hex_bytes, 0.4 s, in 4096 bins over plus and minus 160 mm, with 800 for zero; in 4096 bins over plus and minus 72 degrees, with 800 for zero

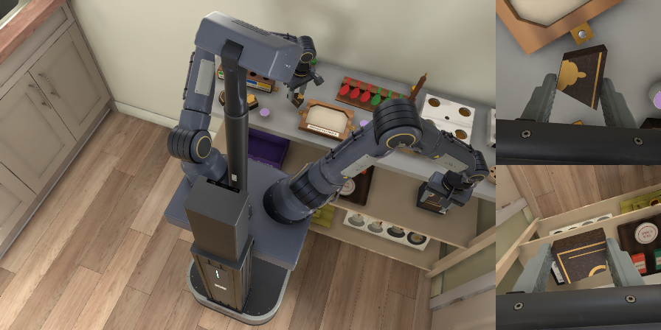R 596 1046 488, 1 100 -1, -84 1 54, 55. L 196 1071 956, 0 100 0, -81 0 -58, 45. Base. Camera 2045, 1 86 51, 100 -1 0

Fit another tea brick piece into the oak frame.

8008008008008008008E396D6D477F7FD801C50A54800800800
